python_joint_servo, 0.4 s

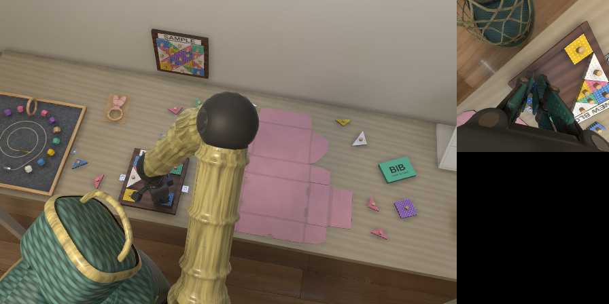R joints 138 -11 46 128 -60 -26 -46, 421 132 859, 0 0 -100, 57 82 0, 10. Torso joints 606. Base. Camera 22 -312 2251, 42 22 -88, 51 -86 3
arm.servo_j([2.412, -0.191, 0.799, 2.242, -1.044, -0.454, -0.796])
arm.gripper.move(0.010)
torso.move(0.606)
base.move(0.000, 0.000, 0.000)

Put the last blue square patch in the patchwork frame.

arm.servo_j([2.402, -0.213, 0.783, 2.238, -1.055, -0.430, -0.783])
arm.gripper.move(0.007)
